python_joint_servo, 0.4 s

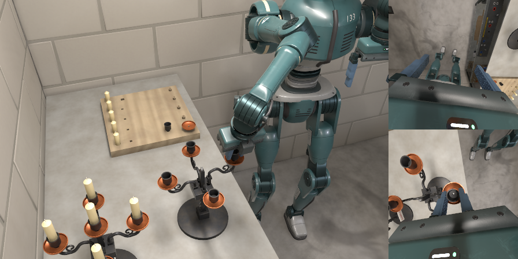R joints 111 -8 124 59 40 89 128, 507 -392 1109, -34 -5 -94, -22 98 2, 27. L joints 117 12 -89 85 -64 99 -105, 417 -4 1257, 0 0 -100, 0 -100 0, 110. Torso joints 493. Base. Camera 1214 -563 1780, -77 7 -63, 10 99 -2
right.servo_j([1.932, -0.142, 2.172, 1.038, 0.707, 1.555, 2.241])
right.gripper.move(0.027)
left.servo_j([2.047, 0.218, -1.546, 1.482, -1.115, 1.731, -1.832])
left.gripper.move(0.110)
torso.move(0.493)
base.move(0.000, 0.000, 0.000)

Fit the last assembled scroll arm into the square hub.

right.servo_j([1.929, -0.137, 2.170, 1.035, 0.706, 1.555, 2.239])
right.gripper.move(0.000)
left.servo_j([2.047, 0.219, -1.546, 1.484, -1.115, 1.730, -1.831])
